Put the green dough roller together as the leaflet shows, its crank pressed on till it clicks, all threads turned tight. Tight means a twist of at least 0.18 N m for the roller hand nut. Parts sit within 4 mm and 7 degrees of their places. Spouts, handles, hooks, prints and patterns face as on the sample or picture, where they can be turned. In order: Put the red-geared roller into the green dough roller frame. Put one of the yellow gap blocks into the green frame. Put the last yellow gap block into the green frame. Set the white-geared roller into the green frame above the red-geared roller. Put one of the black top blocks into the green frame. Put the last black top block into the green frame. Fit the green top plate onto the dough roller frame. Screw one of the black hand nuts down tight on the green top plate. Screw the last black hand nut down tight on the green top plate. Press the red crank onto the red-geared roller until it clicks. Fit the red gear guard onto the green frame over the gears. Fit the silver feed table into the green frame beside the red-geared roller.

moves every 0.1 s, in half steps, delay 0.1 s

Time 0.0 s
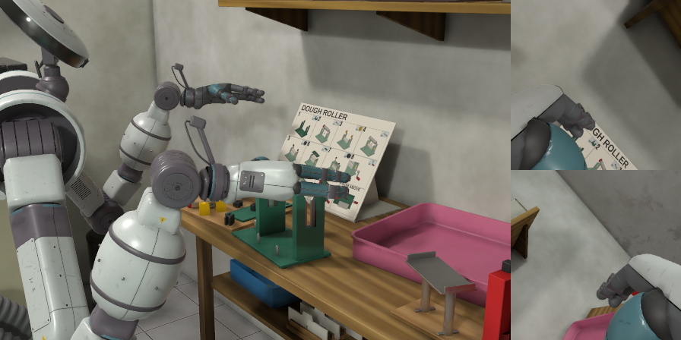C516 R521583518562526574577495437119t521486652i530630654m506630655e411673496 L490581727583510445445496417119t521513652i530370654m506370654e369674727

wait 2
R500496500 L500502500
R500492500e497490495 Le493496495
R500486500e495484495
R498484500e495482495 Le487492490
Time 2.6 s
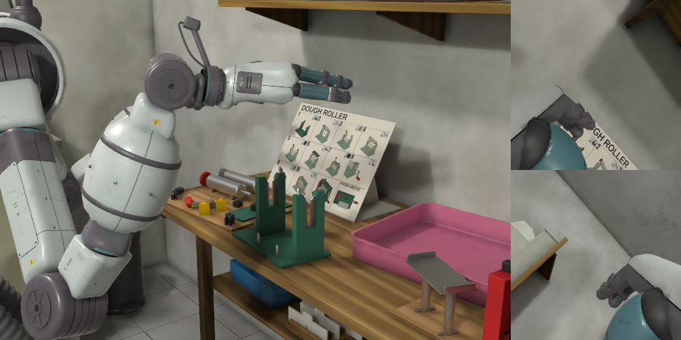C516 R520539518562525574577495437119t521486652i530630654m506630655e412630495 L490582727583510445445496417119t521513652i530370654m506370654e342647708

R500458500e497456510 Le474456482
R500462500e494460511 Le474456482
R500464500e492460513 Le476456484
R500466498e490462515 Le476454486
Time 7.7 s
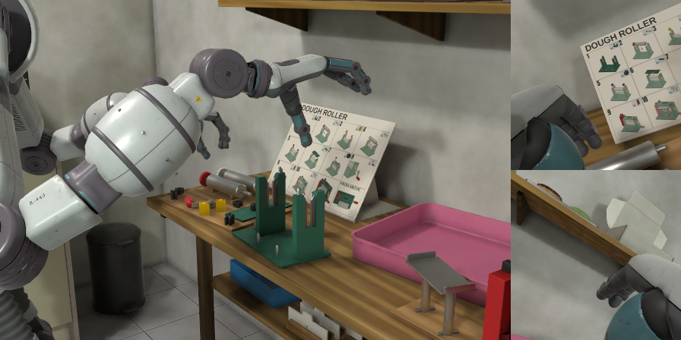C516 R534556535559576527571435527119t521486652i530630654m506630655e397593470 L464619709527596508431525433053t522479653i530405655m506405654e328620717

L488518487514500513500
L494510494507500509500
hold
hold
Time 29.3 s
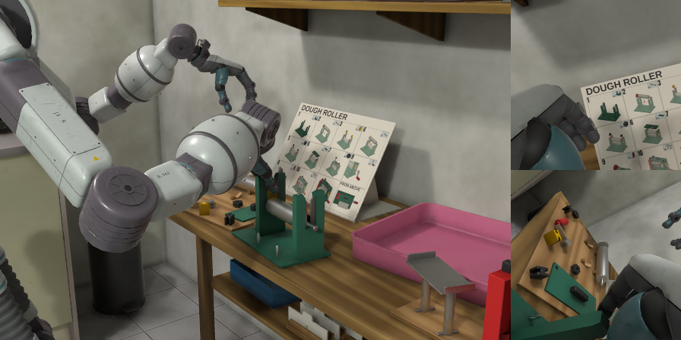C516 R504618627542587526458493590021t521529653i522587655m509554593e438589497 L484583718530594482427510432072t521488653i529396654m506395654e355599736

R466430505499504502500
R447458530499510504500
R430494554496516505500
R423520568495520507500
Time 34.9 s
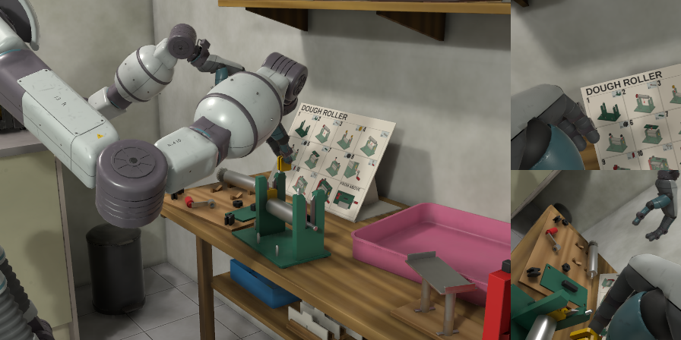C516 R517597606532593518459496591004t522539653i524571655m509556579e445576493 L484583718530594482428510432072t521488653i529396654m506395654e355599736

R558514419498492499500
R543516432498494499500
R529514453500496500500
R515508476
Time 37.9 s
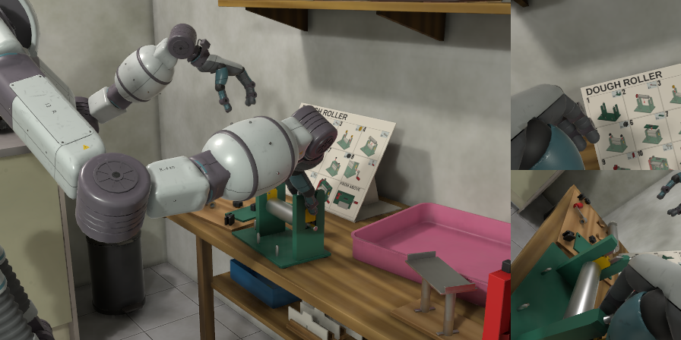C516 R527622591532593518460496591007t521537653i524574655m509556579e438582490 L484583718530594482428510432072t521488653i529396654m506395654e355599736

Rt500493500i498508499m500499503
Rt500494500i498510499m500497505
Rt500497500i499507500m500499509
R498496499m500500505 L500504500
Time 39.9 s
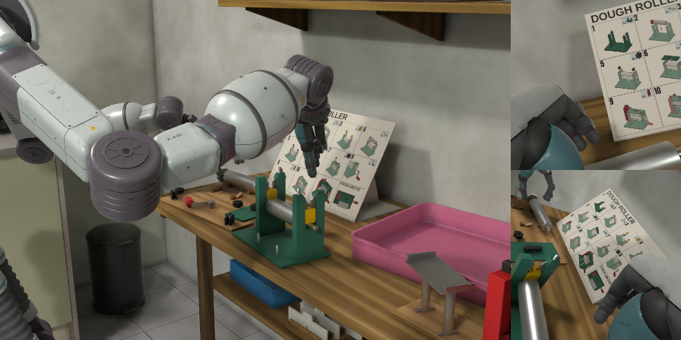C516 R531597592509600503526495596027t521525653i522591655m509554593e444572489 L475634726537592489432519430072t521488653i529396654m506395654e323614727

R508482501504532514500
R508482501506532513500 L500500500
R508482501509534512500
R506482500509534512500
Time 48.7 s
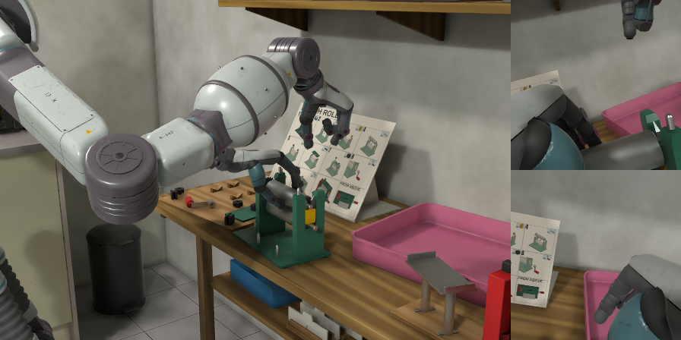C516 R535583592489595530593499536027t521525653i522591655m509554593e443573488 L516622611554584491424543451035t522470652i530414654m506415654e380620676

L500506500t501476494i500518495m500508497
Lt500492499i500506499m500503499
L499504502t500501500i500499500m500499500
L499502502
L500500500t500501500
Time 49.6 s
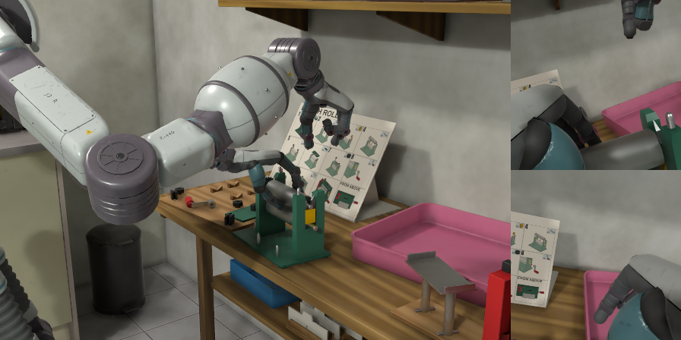C516 R536583592489595531593499536027t521525653i522591655m509554593e443573488 L516623611554584491424543451040t522472652i530411655m506412655e380620676

Lt500507501i500492500
Li500497500
hold
R497502501 L497496501t500495500i500502500m500502500
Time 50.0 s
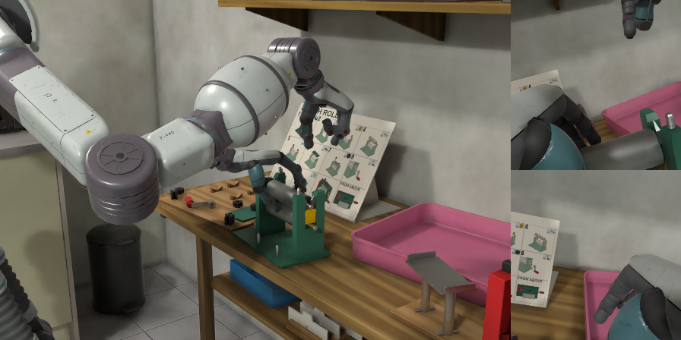C516 R536583592489595531593499536027t521525653i522591655m509554593e443573488 L516623611554584491424543451059t522481653i530402655m505403655e380620676

R480514508502504501500 L487480502t500493500i500505500m500505500
R458528517504510501500 L474458508502502501500i500505500m500505500
R433546527508518501500 L466436524503510503500i500505500m500505500e499488546
R418558535510524501500 L462420542502518507500t499500500i500501500m500501500e503476575
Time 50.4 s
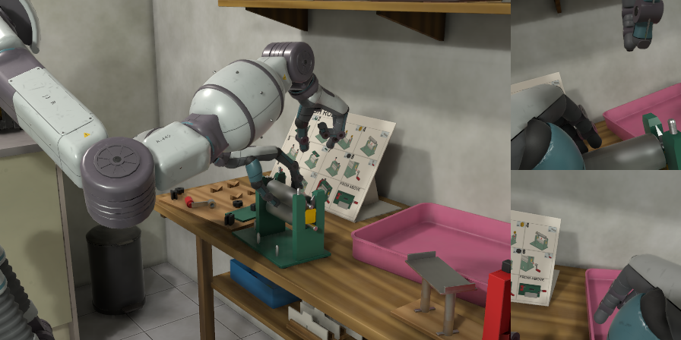C516 R530587595490594533595499531027t521525653i522591655m509554593e438577485 L512617612553584491423543452048t522475653i530407655m506407655e380620680

R412566539512526502500 L464416560503528510500t500494499i500504499m500502499e506464599
R414568540512526502500 L465424570506534513500t500499500i500502500m500501500e501456613
R414568540512528502500 L467436582509536512500t500497500i500503500m500502500e495448623
R415568538512528502500 L464446585507536509500t500493499i500505500m500504500e483442628
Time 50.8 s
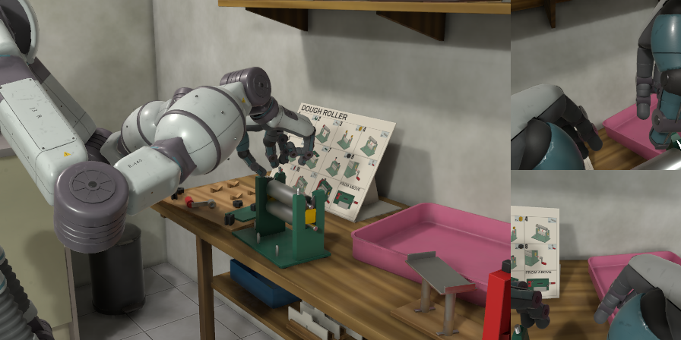C516 R515599602496591541599498515027t521525653i522591655m509554593e429585483 L505603623546587485414540467042t522472653i530410654m506409654e380614696

R412570539512526502500 L459462592507536509500t500501500i500501500m500501500e469438631
R414566540512526502500 L456468597509536510500t500503500i500499500e458432632
R417568543509526503500 L454476601511536510500m500498500e449424626
R420570546510526501500 L456480601510536508500e443420620
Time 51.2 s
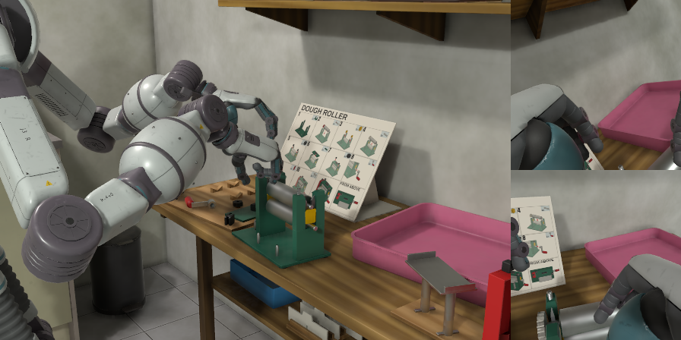C516 R497613610504587550600498495027t521525653i522591655m509554593e414600487 L497594641537591481407536493039t522471653i530412654m506411654e374601722

R427568553510526501500 L456478601510536508500
R429574558510526501500 L454482601509536510500
R438570563509524499500e413574580 L456476601510536508500
R443570565509524499500e417564581 L456478601510536508500
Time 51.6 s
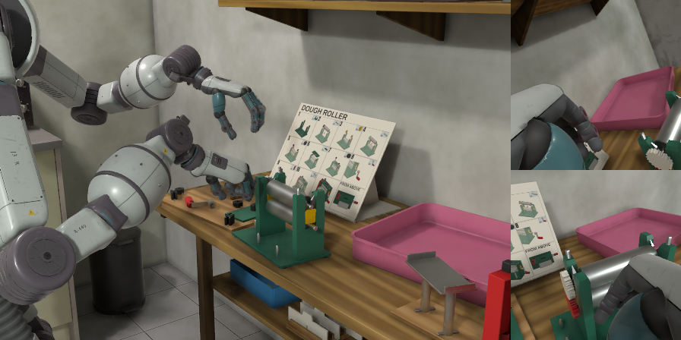C516 R482627621513582555597500476027t521525653i522591655m509554593e396617499 L487590661527594481407531520043t521474653i530410654m506410654e362585745

R457556557507518498500e435548571 L456480601510536508500
R470542543504512499500e452532553 L456482601509536510500
R486522523503506499500e475516529 L456482601510536508500
Re492506512 L457482599510536508500
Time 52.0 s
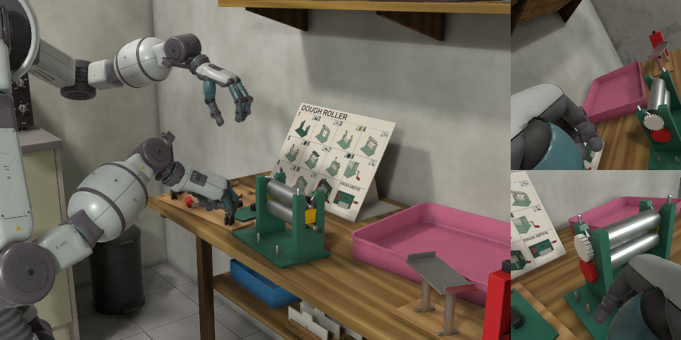C516 R472639633522579557593501463027t521525653i522591655m509554593e381628514 L476585684517597483415523548043t521474653i530410654m506410654e347565762

R500504500 L456490597513534507500
L457492593511534504500
L464496579509528503500
L476498557508520503500
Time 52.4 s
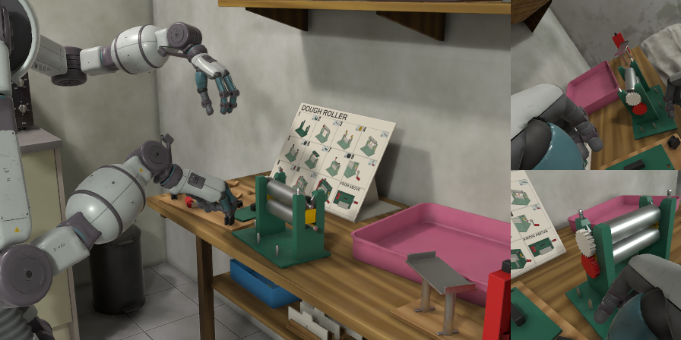C516 R472639633522579558593501463027t521525653i522591655m509554593e381629514 L467583702512599488428517567043t521474653i530410654m506410654e340559766

L487500531
L496500511501504503500
hold
hold
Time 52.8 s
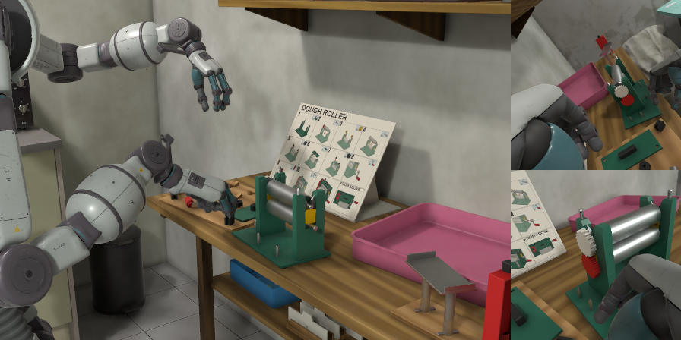C516 R472639633522579557593501463027t521525653i522591655m509554593e381629514 L464583710510599490434514574043t521474653i530410654m506410654e338557767

R510508520500504500500t500501500i500498500
R518518540498508499500t501505500i501495500
R521528548i501495500e509516558
R519530543500504500500t500504500i500495500e509510546
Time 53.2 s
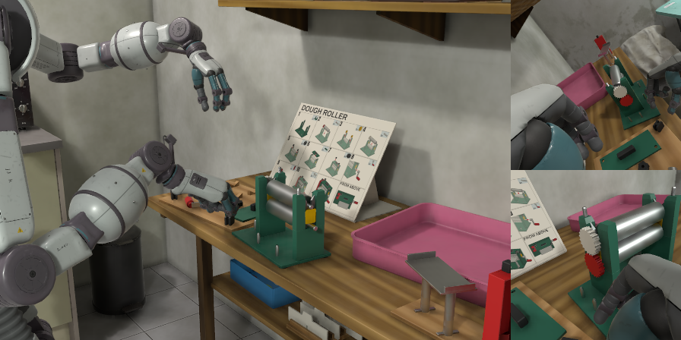C516 R474641637524579557592501460025t521526653i522589655m509554593e381631520 L464583709509599490434514574043t521474653i530410654m506410654e338557767

R517530531500504500500t500503500i500495500e507506534
R511530523t500503500i501495500
R506518513t500503500i501495500
Rt500503500i501495500 L500500500
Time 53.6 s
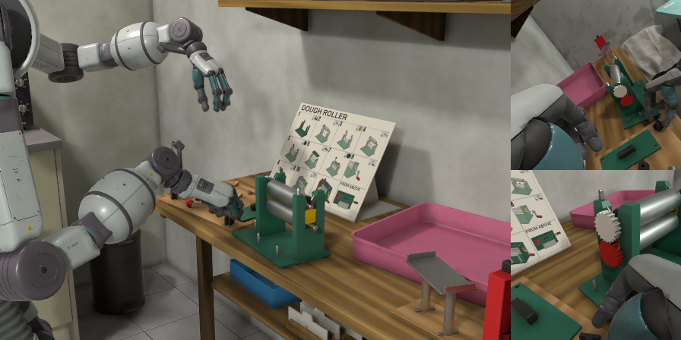C516 R478648644525579556591501458017t522531653i523583655m509554593e383632528 L464583709509599490434514574043t521474653i530410654m506410654e338557767

Rt499504500i500495500
Ri500495500
Rt500504500i500495500
R500500500t500504500i500495500
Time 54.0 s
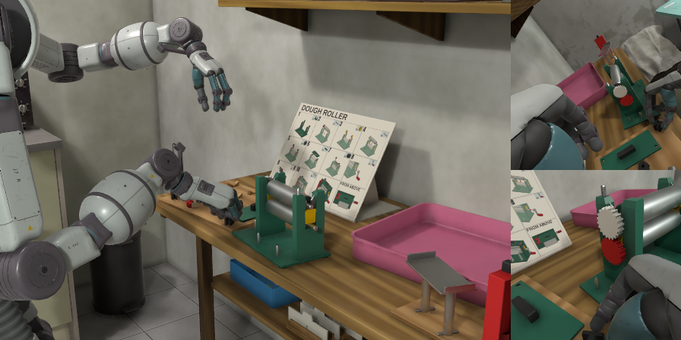C516 R478648645525579556591500458009t521535653i524576655m509554593e383632528 L464583709509599490434514574043t521474653i530410654m506410654e338557766

Rt500504500i500495500
Rt500504500i501495500
Rt500502500i500497499
Rt501506498i501493497m500500497
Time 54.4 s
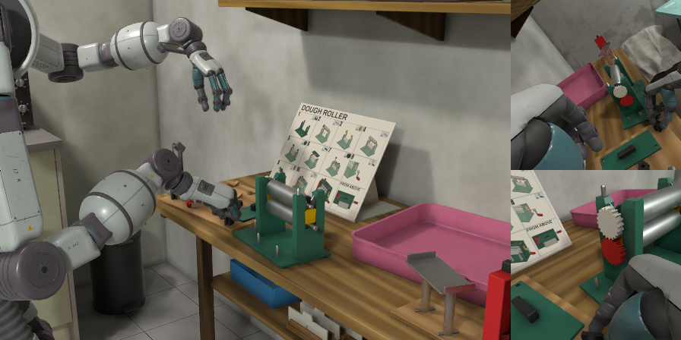C516 R478648645525579556591500458005t521538653i524573656m509554593e383632529 L464583709509599490434514574043t521474653i530410654m506410654e338557766

R500498500t501511497i502489496m500499496
R499478496500502500500
R500456487500504500500t501512497i502489497m500500496
R504442463500514500500m500500496e500500500
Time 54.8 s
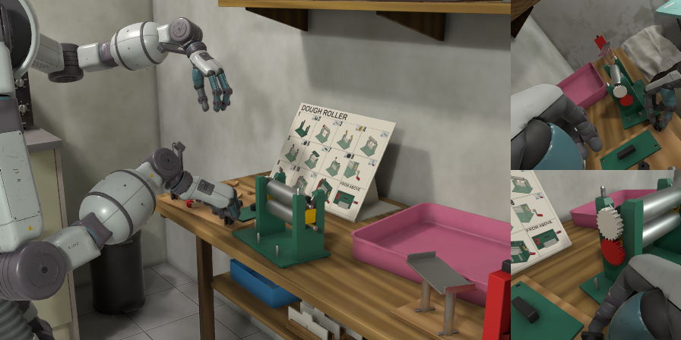C516 R478646644526579555590500457003t521539653i524572655m509554589e383633529 L464583709509599490434514574043t521474653i530410654m506410654e338557767

R507440439498524499500m500500496e492502499
R512440424498532499500m500500496e486504504
R518442419500534500500e488504509
R527442423500532500500t502511497m500500496e502502511
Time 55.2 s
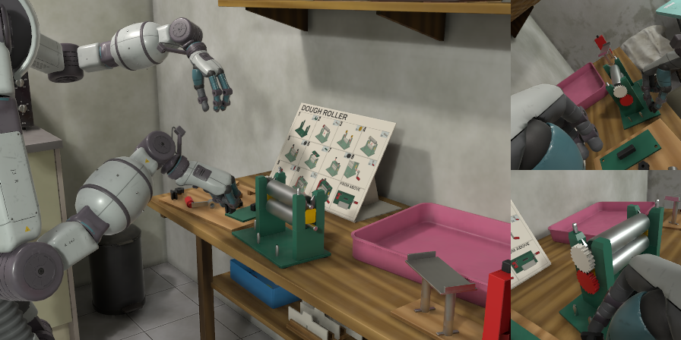C516 R479635633534579551583500445003t521539653i525572655m509554585e381633529 L464583709509599490434514574043t521474653i530410654m506410654e338557767

R538446427499530502500e516500516
R552446436500526500500m500501497e531498519
R563444441498524499500e546494520
R570448444498520499500e556492522
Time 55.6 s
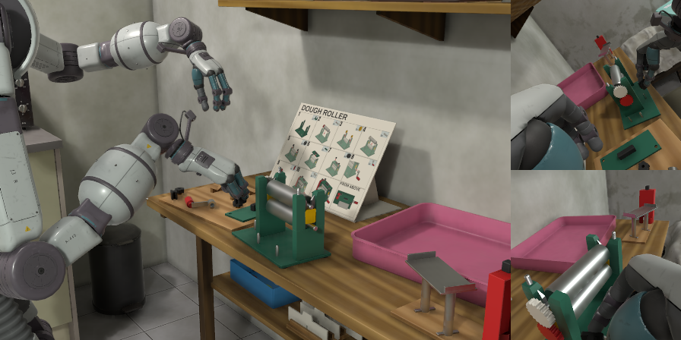C516 R489621616544579543569501427003t521539653i525572655m509555580e386633532 L464583709509599490434514574043t521474653i530410654m506410654e338557767

R577444449498520499500m500501499e562488522
R575450448497518501500e562486522
R577444449498518499500e565484521
R575448448500518500500e566482519
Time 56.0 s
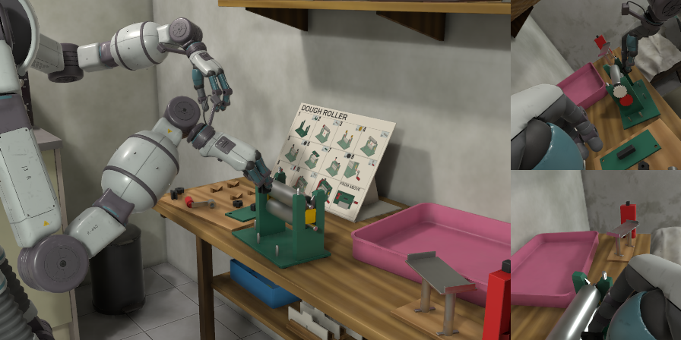C516 R505610605549579536558501419004t521539653i525572655m509556579e399630536 L464583710509599490434514574043t521474653i530410654m506410654e338557766

R575448450500518500500e566480517
R572460451500518500500e557478512
R566480455498516499500
R550504465498512499500
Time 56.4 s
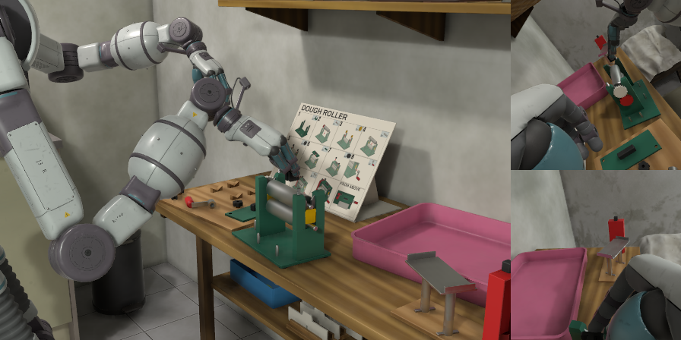C516 R518601595553579531549501413004t521539653i525572655m509556579e409626538 L464583710509599490434514574043t521474653i530410654m506410654e338557767

R534518476501508498500
R517516489501504498500
hold
hold
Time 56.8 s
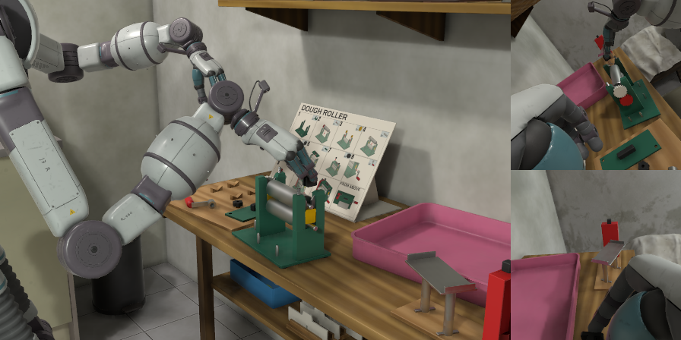C516 R527603590555579527543501410004t521539653i525572655m509556579e411625539 L464583709509599490434514574043t521474653i530410654m506410654e338557766

R498502499
Rt503511497
hold
R500504500500502500500
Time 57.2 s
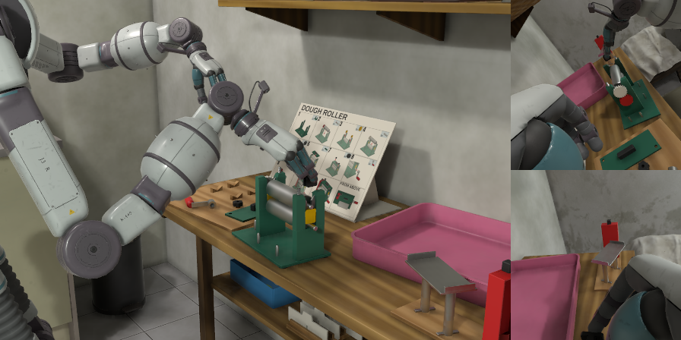C516 R526603590555579527543501410004t521539653i525572655m509556579e411625538 L464583709509599490434514574043t521474653i530410654m506410654e338557766

R497512501501506503500
R496520501503508503500
R497522501503506503500
R500524500502504501500e492504499
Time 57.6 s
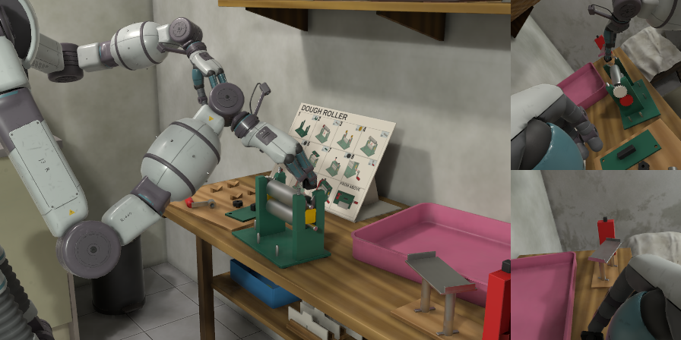C516 R526606590555579526540503408004t522539653i525572655m509556579e409626541 L464583709509599490434514574043t521474653i530410654m506410654e338557766

R501522498
R499524497
R500522500
R500518500
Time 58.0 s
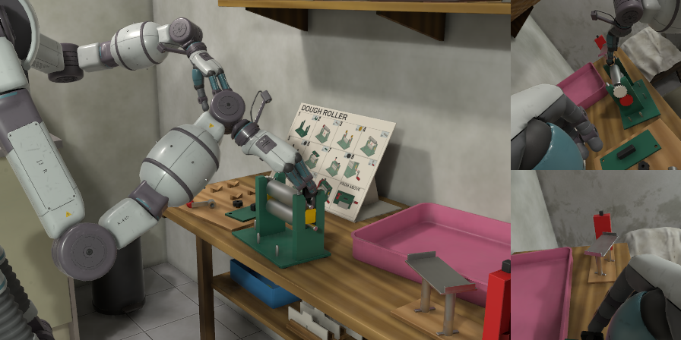C516 R526611589555579526539503408004t522539653i525572655m509556579e407627540 L464583709509599490434514574043t521474653i530410654m506410654e338557767

R500510500
hold
hold
R500498500t501508498i501492497
Rt500503499i500497499
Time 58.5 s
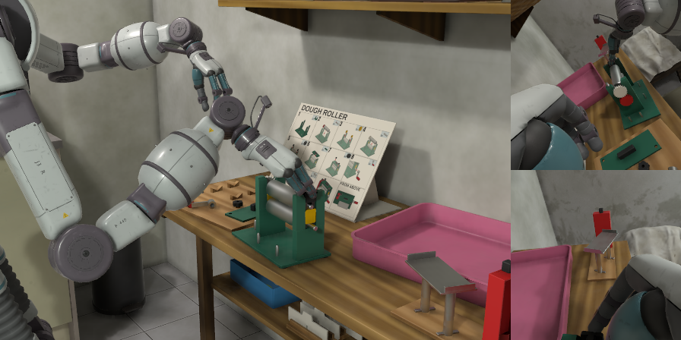C516 R526613589555579526539503408004t522539653i525572655m509556579e407628540 L464583709509599490434514574043t521474653i530410654m506410654e338557767

R498496499t500499500i500501500
hold
Rt500499500i500501500
Ri500501500
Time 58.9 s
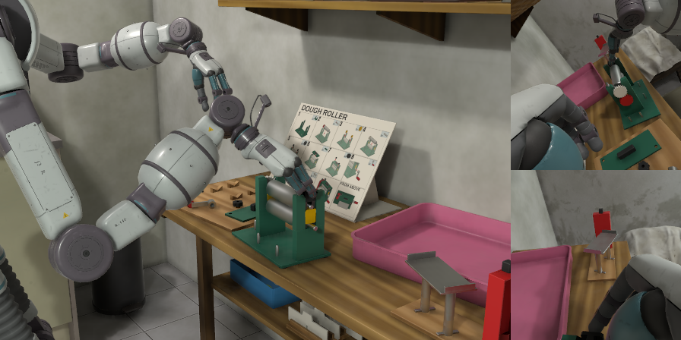C516 R526612589555579526539503408006t522538653i524573655m509556579e407628540 L464583709509599490434514574043t521474653i530410654m506410654e338557767

Rt501497500i500503500
Rt500493500i499509500m500499503
Rm500498505
Rt500497500m500498509
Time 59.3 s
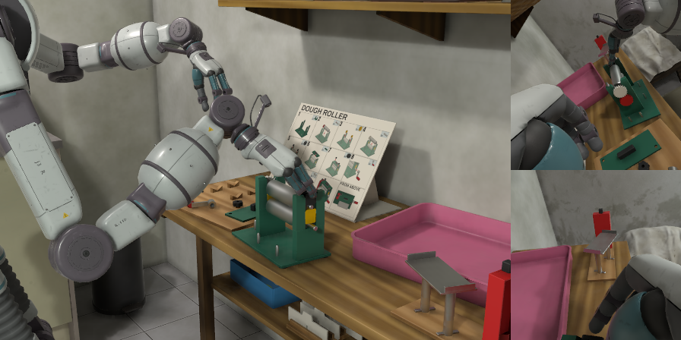C516 R526612589555579526539503408011t522535653i524577655m509556580e407628540 L464583709509599490434514574043t521474653i530410654m506410654e338557766

R500496500t499501500i499501500m500499509
R492480499t500498500i499503499m500501508
R480464502500496500500t500494500i499506499e508496494
R462464523500488500500t500492500i499508500e501498492
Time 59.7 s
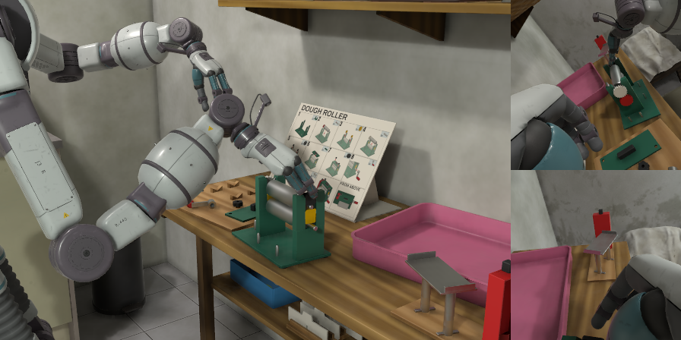C516 R525610589555579526539503408017t521531653i523584655m509554591e407627539 L464583709509599490434514574043t521474653i530410654m506410654e338557767

R444474544498480499500t500495500i499506500m499500501e487504493
R433486564498474499500e475508498
R429494575500472500500e473510497
R430498579500470500500e475510500
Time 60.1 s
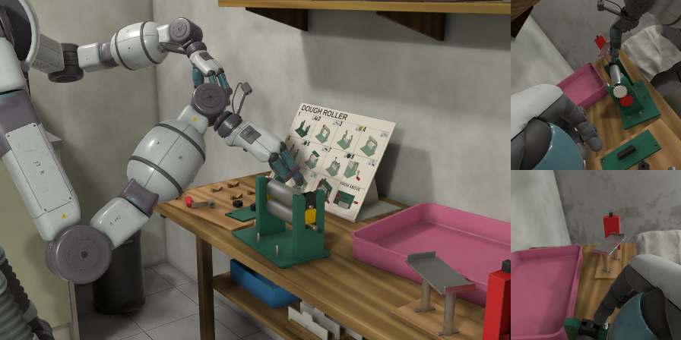C516 R515605597552579532550502413027t521525653i522590655m508555592e405628538 L464583709509599490434514574043t521474653i530410654m506410654e338557766

R428502579500468500500e475510500
R430500579502468501500e477508500
R431500577502468501500e480506502
R431504577500470500500e480506502
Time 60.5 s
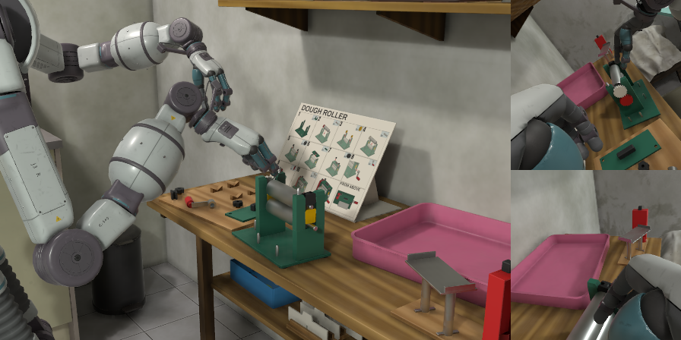C516 R500605615544579542567502426027t521525653i522591655m508554592e400630538 L464583709509599490434514574043t521474653i530410654m506410654e338557767

R428512579500468500500e478508501
R431514577502468501500e478506501
R433522576502468501500e478506497
R436530573502470501500e477506494
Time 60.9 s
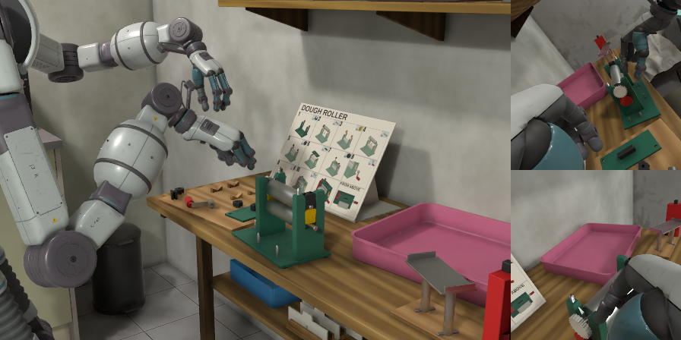C516 R483607633533580551583501445027t521525653i522591655m508554592e394632539 L464583709509599490434514574043t521474653i530410654m506410654e338557767

R434538572502468501500e475506491
R436544573502468501500e477504488
R437546571500468500500e481502489
R437546571500470500500e484502490
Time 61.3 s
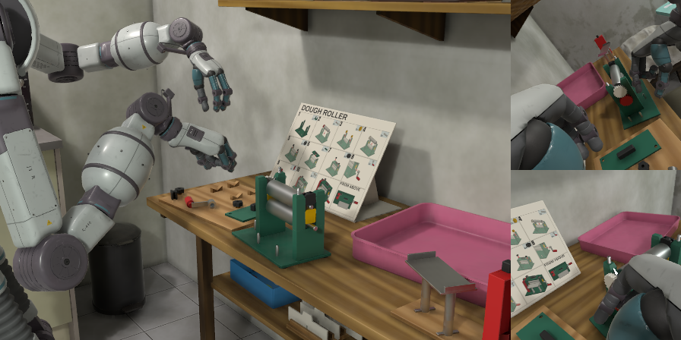C516 R470614647522579556592501462027t521525653i522591655m508554592e391633538 L464583709509599490434514574043t521474653i530410654m506410654e338557767

R437548571502470501500e487502493
R439548572502468501500e491502497
R439548572502468501500e496502501
R438546574502470501500e499502504
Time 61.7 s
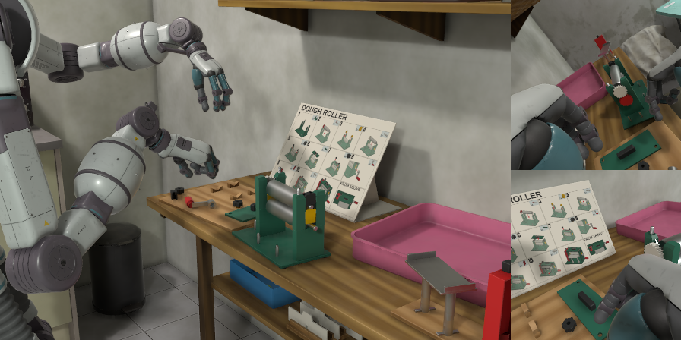C516 R457624662510580560599501483027t521525653i522591655m508554592e388633537 L464583709509599490434514574043t521474653i530410654m506410654e338557766

R438546574503470499500e502500507
R438546574503468499500e507500511
R442546569502470501500e508500513
R453536556502476501500e510500514
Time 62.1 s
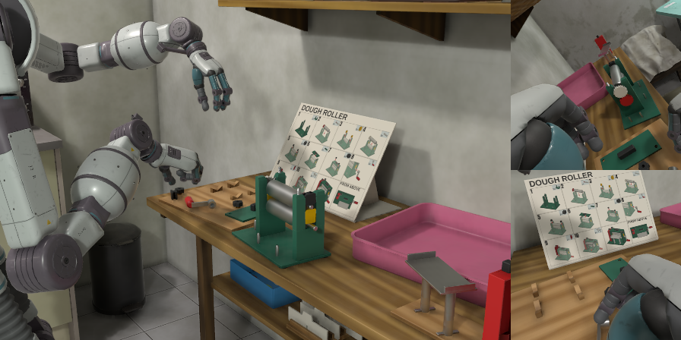C516 R443634678497580560600500505027t521525653i522591655m508554592e388633539 L464583709509599490434514574043t521474653i530410654m506410654e338557767

R467524539502482501500
R485516520
hold
R502500501500500500500
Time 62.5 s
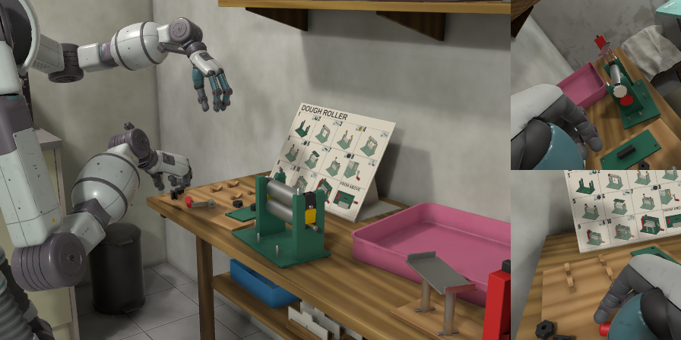C516 R435640686488579560598501518027t521525653i522591655m508554592e390634542 L464583710509599490434514574043t521474653i530410654m506410654e338557767

R501500498
R501502503t500502500i500499500
R500508523t500506500i500496500
R499516546
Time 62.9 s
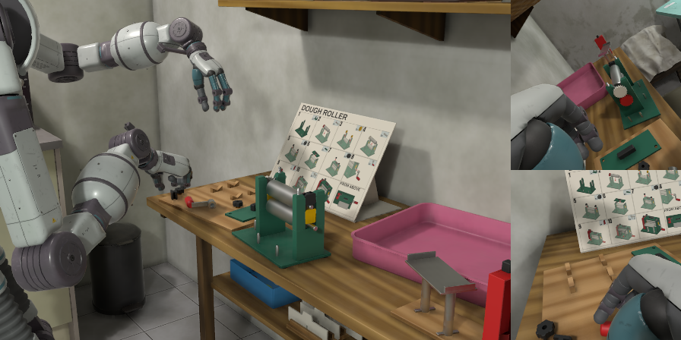C516 R435640687488579560598501518026t521526653i522590655m508554592e390634542 L464583709509599490434514574043t521474653i530410654m506410654e338557767

R497526556500498500500i500496500
R497532552t500504500i501496500e501502540
R494532540i501496500e498502531
R495530528t500503500i501496500e495502521
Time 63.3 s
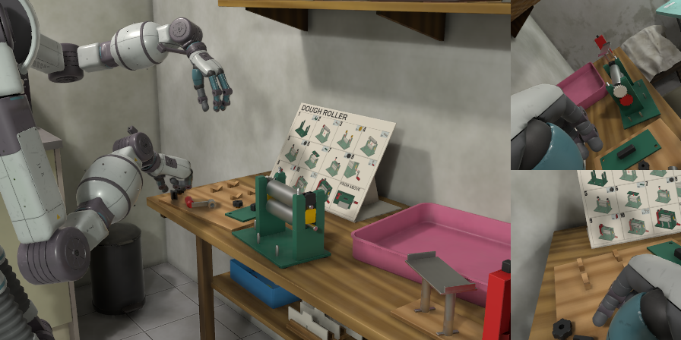C516 R434646699488579559598501519017t522532653i523585655m508554592e389635552 L464583710509599490434514574043t521474653i530410654m506410654e338557767

R497518514t500504500i500496500
Rt500504500i500496500
R500500500t500504500i500496500
Rt500504500i500496500
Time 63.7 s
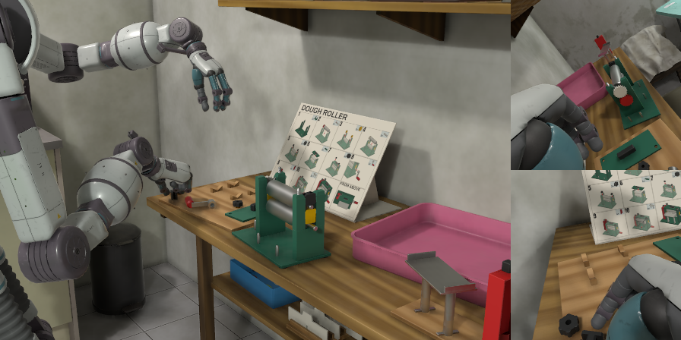C516 R434649701488579560598501519011t522536653i523580655m508554592e389635553 L464583709509599490434514574043t521474653i530410654m506410654e338557767

Rt499504500i500496500
Rt499504500i500496500
Rt500504500i501495500
Rt500504500i500495500
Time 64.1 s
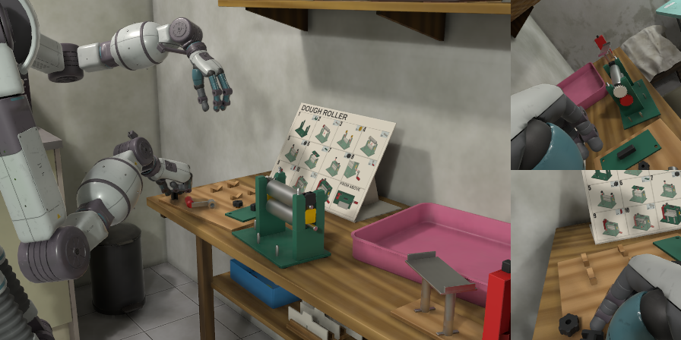C516 R434649701488579560598501519005t521540653i524577655m508554592e388635553 L464583709509599490434514574043t521474653i530410654m506410654e338557767

Rt500502499i500498499
Rt501506498i501494498m500500498
R500496500t501510497i501490497m501500496
R503476497500502500500t501511497
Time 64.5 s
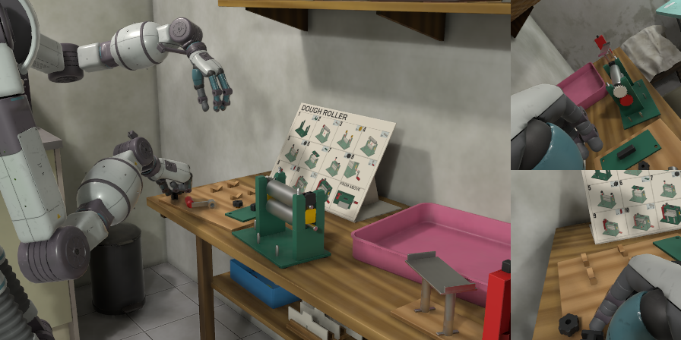C516 R434649700488579560598501519003t521541653i524575655m508555592e388635553 L464583709509599490434514574043t521474653i530410654m506410654e338557767

R508454488500506500500t501511497i502489497m500500496
R525436471500516500500t502512497m500500496e496500505
R540430453500526500500m500500496e516496497
R552432442500534500500m500500496e532492492
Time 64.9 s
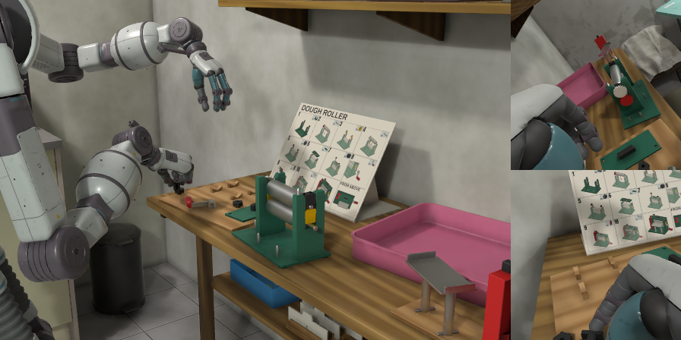C516 R438639696493579561599501511002t521542653i524574655m509555586e388635554 L464583710509599490434514574043t521474653i530410654m506410654e338557767

R561440434498538499500e546486489
R566450432498538499500t501511497m500500496e547484487
R569456429498538499500e530490492
R570462427497540501500m500500496e511498500
